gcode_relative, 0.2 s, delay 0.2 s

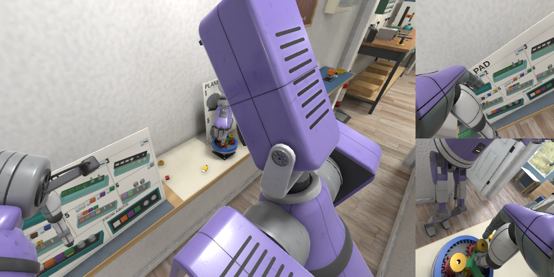R 445 -311 981, 0 1 -100, -47 88 1, 18, tips 15 23 124, 15 70 126, 6 44 74, -10 40 66. L 392 309 1173, 0 0 -100, -100 0 0, 96, tips 15 12 123, 21 -106 124, 4 -106 125, -13 -107 122. Base. Camera 33 302 1544, 50 -62 -61, -76 -65 3

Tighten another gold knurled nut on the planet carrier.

T1 G91 G1 X0.1 Y0.4 Z0.1 A0.0 B0.0 C0.0 S14.0
T1 M100 (thumb) -0.2 5.4 0.0
T1 M100 (index) 0.1 -5.7 0.1
